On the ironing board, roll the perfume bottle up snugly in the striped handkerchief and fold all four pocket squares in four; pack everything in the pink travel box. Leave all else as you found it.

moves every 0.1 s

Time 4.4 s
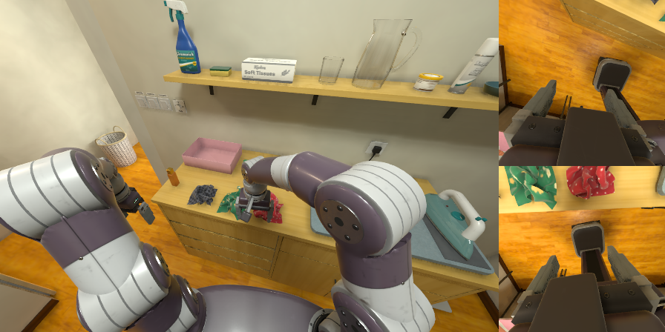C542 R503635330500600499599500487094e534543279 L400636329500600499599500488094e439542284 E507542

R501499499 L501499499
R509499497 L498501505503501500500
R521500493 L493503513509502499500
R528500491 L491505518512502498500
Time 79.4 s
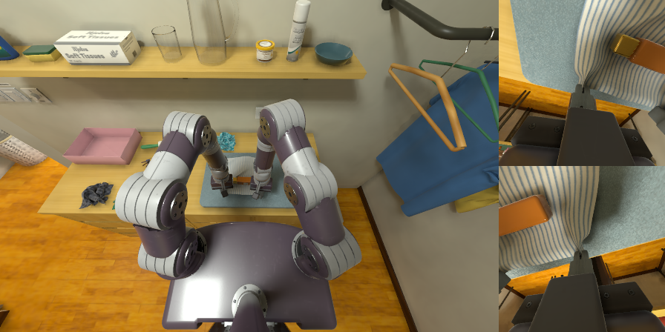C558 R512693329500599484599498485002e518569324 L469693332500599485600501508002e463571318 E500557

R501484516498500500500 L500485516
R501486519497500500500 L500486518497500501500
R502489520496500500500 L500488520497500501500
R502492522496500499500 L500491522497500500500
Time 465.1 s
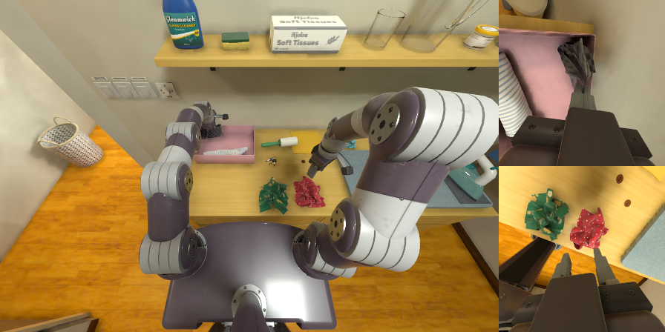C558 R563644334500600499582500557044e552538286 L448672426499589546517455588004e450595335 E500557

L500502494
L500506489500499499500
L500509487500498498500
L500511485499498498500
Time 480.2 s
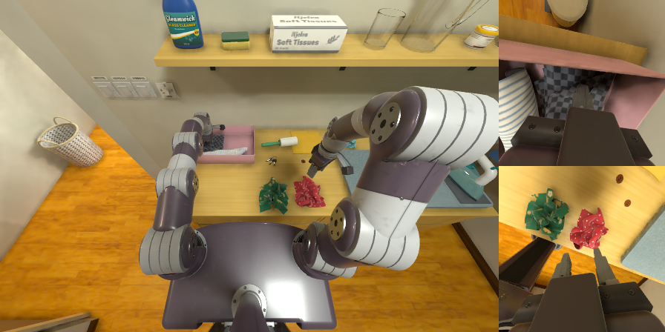C558 R563644334500600499582500557044e552537286 L440696417496597522501478598000e446611341 E500557

L494499495
L494499495
L494499495
L494499494
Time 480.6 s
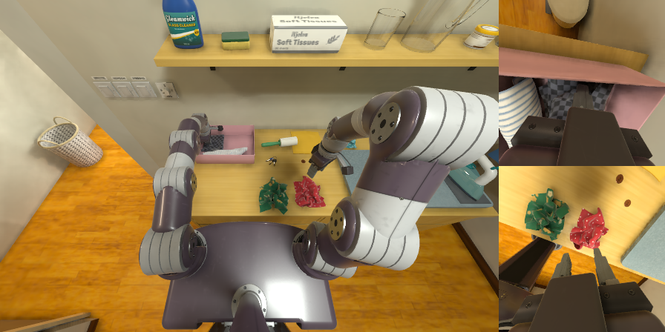C558 R563644334500600499582500557044e552537286 L438696415496597522501478598000e445609341 E500557

L494499494
L494498495
hold
hold
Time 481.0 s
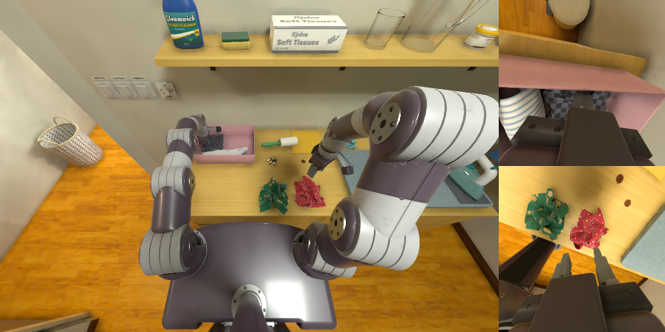C558 R563644334500600499582500557044e552537286 L436696414496597522501478598000e444606341 E500557

hold
hold
hold
L501499499
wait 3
L499500498
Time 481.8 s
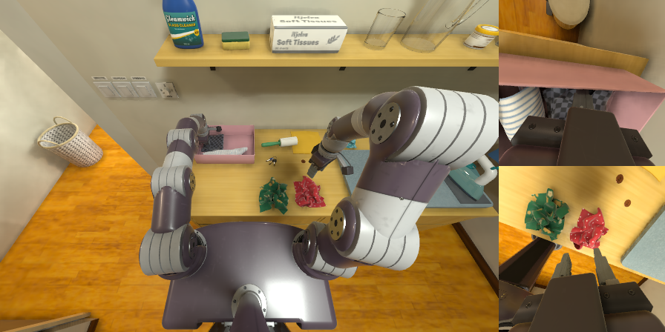C558 R563644334500600499582500557044e552537286 L436696414496597522501478598000e444607341 E500557

L498500497
L497500496
L496499496
L495499496
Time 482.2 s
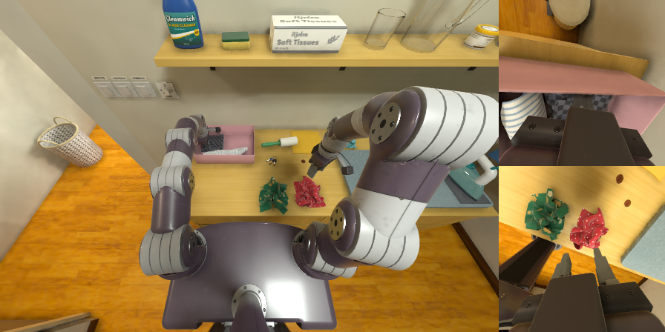C558 R563644334500600499582500557044e552537286 L435696413496597522501478598000e443606340 E500557

L495499495
L495499495
L495499496
L495499496
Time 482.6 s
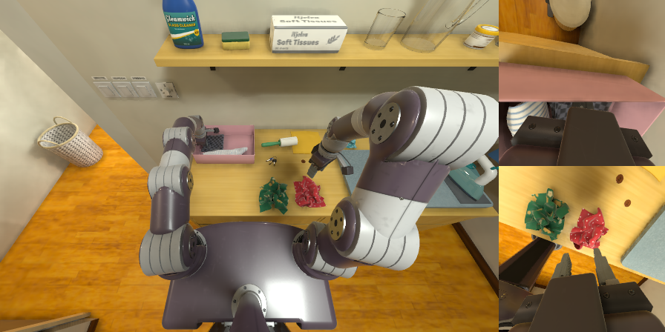C558 R563644334500600499582500557044e552537286 L433696412496597522501478598000e442604340 E500557

L495499495
L495499495
L495499496
L496498497
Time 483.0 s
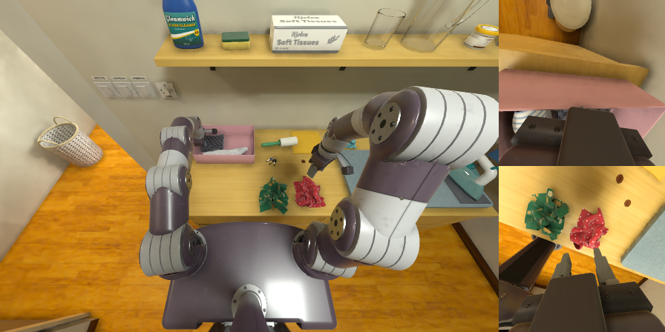C558 R563644334500600499582500557044e552537286 L431696411496597522501478598000e440603339 E500557

hold
L500499498
hold
hold
L501495499
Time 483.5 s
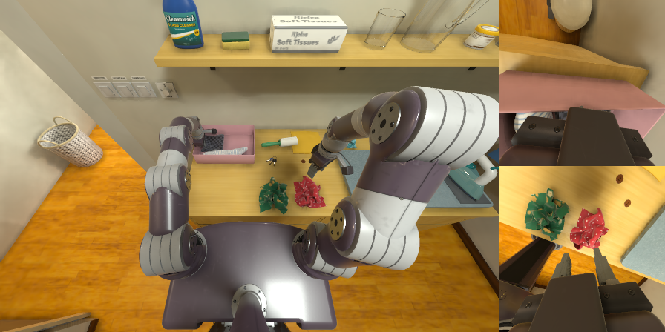C558 R563644334500600499582500557044e552537286 L430696410496598522501478598000e440602339 E500557

L502490500
L502488500
L503489501
L506493502500500502500
